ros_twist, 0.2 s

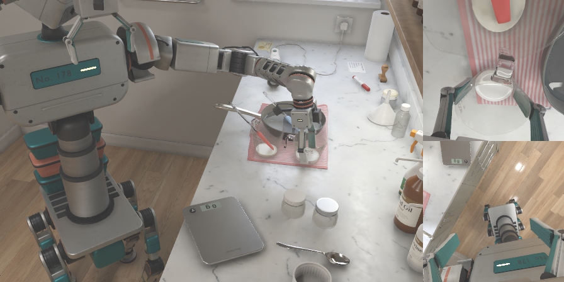R 337 63 415, 0 0 -100, 0 -100 0, 144. L 580 636 29, 18 11 -98, -53 85 0, 98. Camera 1398 -251 859, -71 43 -56, 53 85 0

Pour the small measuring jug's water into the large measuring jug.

right_twist: {linear: {x: 0.000, y: 0.000, z: 0.000}, angular: {x: 0.00, y: 0.00, z: 0.00}}
right_gripper: {position: 0.144}
left_twist: {linear: {x: 0.000, y: 0.000, z: 0.000}, angular: {x: 0.00, y: 0.00, z: 0.00}}
left_gripper: {position: 0.088}
